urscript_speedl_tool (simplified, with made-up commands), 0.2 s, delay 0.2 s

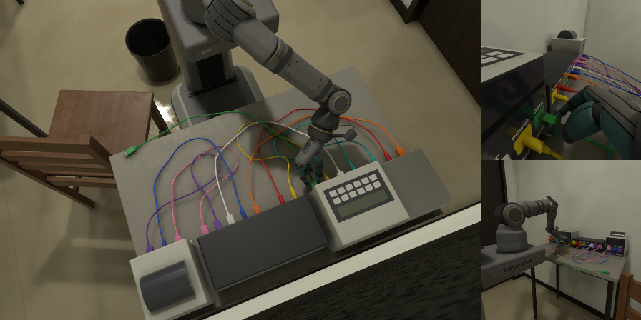R 142 919 279, 27 75 -61, -93 3 -38, 5, tips 13 27 104, 13 51 106, 5 38 52. Base. Camera 974, -5 94 35, 100 5 0

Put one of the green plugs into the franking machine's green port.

speedl(in_tool([0.002, 0.008, 0.006, -0.03, 0.00, 0.03]), a=5)
rq_move(255)
set_thumb([0.003, 0.025, -0.011])
set_index([0.006, -0.023, -0.013])
set_middle([0.000, 0.000, 0.000])
set_base([0.000, 0.000, 0.00])
